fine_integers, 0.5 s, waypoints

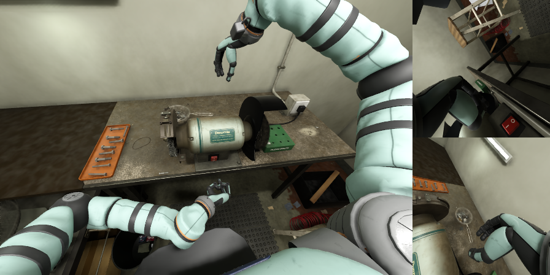R 487 -202 373, 0 1 -100, 96 28 0, 28, tips 12 19 104, 18 59 105, 4 59 106. L 309 -146 60, 92 -31 -25, 35 92 18, 0, tips 18 -37 68, 15 -40 104, 5 -37 62. Base. Head -17 44. Camera 100 -27 546, 65 -21 -73, -29 -96 1
48718,-20227,37288,-18839,-25039,-51,2751,1243,1927,10438,1770,5940,10537,352,5936,10556,30938,-14645,6045,4544,17655,-980,0,1792,-3688,6799,1459,-3977,10449,516,-3677,6231,0,0,0,-2935,7647

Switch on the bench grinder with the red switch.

48540,-19897,37401,-18848,-25056,-54,2767,1232,1898,10442,1768,5959,10540,350,5866,10487,30802,-14402,6098,4540,17641,-985,0,1845,-3671,6827,1445,-4038,10501,518,-3677,6220,5979,2032,-1041,-2935,7647
